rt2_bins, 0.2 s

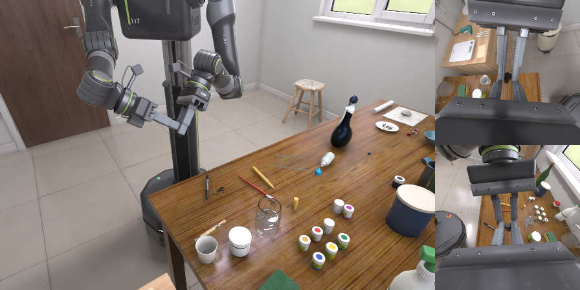R 549 203 284, -37 72 -58, 67 64 36, 14. L 542 219 266, 64 -25 -72, -67 -64 -37, 21. Camera 1149 444 626, -83 -16 -54, -19 98 0

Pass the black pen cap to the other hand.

0 128 128 128 128 128 128 255 127 128 128 127 128 128 171
